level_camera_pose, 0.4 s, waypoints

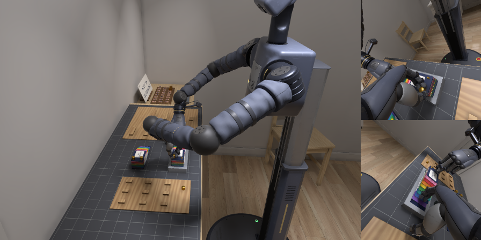R 6 749 1189, -1 100 -2, -8 -2 -100, 68, tips 15 5 124, 24 88 125, 6 88 125, -10 41 66, -22 39 59. L -28 710 994, 0 100 0, -71 0 -70, 7, tips 16 -36 124, 23 -58 125, 6 -60 126, -10 -40 59, -21 -40 53. Base. Camera 802, 0 47 88, 100 0 0
R501687547499600498492498400068t500500500i500500500m500500500r500500500l500500500 L493677498500600500429500430007t500500500i500500500m500500500r500500500l500500500 B500500500

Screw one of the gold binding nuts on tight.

R502688547500600500492500400069i500501501m500502502r500500499l500501500 L492677499500600500400500503000t499490496i499504499m500506498r500499498l500499498 B500500499
